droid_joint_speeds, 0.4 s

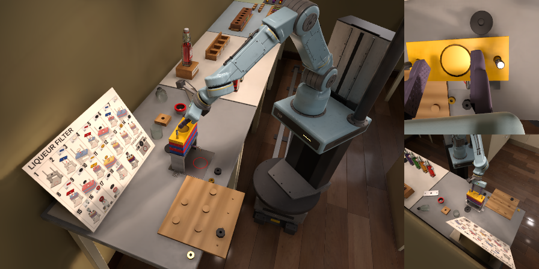R joints -8 36 -7 91 -52 39 -112, 693 -46 1061, 44 -41 -80, -68 -73 0, 48. Torso joints 560. Base. Camera 1024 636 1689, -37 -62 -69, -87 50 1

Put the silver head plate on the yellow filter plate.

[0.48, -0.15, 0.19, 0.06, 0.32, -0.01, -0.33, 0.33, 0.000, 0.000, 0.000, 0.000]
